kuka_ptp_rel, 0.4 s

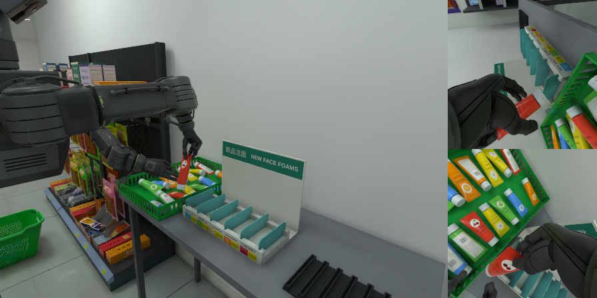R joints 95 0 -109 60 90 -77 54, 565 24 219, -44 -18 -88, 89 2 -45, 3, tips 13 30 105, 20 45 106, 5 45 105, -8 33 49, -18 34 44. L joints 67 38 -109 121 -18 -56 33, 481 27 156, 81 11 -57, -21 97 -11, 44, tips 13 -11 105, 20 -67 106, 6 -68 105, -8 -34 52, -18 -33 47. Torso joints 827. Base. Camera -7 -740 535, 69 67 -28, 70 -71 1

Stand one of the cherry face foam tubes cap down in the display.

R: PTP_REL {A1 5.55, A2 17.60, A3 -4.98, A4 19.99, A5 -6.38, A6 8.28, A7 5.30}
R: GRIP(0.0)
R: SET_ring({ring_x -0.9, ring_y 1.0, ring_z -0.7})
L: PTP_REL {A1 -4.54, A2 -0.83, A3 4.79, A4 -0.17, A5 4.30, A6 -6.42, A7 8.88}
L: SET_ring({ring_x 0.1, ring_y -0.3, ring_z 2.1})
